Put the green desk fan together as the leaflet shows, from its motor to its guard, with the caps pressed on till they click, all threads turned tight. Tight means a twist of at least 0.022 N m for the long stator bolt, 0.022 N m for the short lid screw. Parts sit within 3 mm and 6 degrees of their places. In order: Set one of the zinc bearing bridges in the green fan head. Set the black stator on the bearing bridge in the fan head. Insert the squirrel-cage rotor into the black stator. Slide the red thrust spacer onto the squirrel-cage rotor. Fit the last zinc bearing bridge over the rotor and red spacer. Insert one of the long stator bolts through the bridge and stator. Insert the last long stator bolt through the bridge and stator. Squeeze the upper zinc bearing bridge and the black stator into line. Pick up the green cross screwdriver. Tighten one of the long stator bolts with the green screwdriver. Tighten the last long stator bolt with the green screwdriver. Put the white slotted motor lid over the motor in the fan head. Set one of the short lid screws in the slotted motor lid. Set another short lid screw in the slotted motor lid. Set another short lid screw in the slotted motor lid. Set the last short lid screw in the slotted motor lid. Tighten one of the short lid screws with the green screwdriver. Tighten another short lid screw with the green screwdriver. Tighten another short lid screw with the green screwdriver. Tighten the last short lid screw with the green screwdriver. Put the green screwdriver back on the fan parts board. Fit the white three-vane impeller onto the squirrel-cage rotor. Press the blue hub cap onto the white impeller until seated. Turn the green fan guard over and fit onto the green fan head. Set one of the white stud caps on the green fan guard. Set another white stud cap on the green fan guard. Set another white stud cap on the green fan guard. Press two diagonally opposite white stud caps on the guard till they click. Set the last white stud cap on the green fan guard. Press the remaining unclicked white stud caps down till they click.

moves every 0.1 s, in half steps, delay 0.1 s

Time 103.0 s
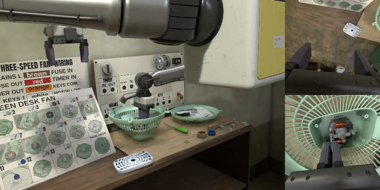C512 R495584516495600498444499583005e577524529 L441509438500600500578500562094e421475360

hold
hold
R500502500
R501500498
R501500498500502500500
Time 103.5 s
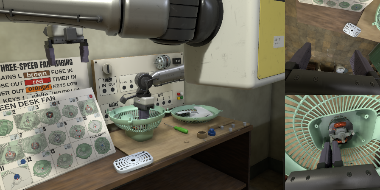C512 R495584516495600498444499583005e577524529 L441510438500600500578500562094e421475360

R501500498500504500500
R503502500
R500504500
R500504500
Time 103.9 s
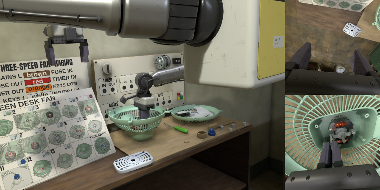C512 R495584516494600498445499584005e578524529 L441509438500600500578500562094e421475360

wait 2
R502502501
R502500501
hold
R501500498501498498500
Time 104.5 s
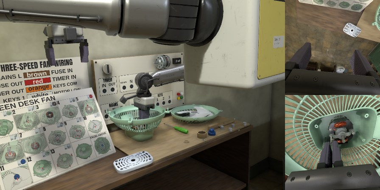C512 R495584516495600498445499584005e578524530 L441509438500600500578500562094e421475360

R500502500
R500504500
R500504500
hold
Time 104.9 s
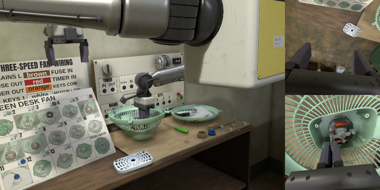C512 R495584516495600498444499583005e577524529 L441509438500600500578500562094e421475360

hold
R500502500
R500500500
R500500500500502500500
R498500499500504500500
